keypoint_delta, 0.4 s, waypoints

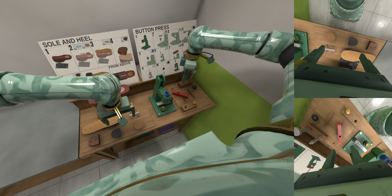R 218 394 440, 0 100 -1, -25 -1 -97, 46. L -121 421 189, 0 100 0, -94 1 -35, 110. Base. Camera 603, 0 81 59, 100 0 0

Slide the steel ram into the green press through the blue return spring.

R602535610507499500498500502 L500500500 B500500500
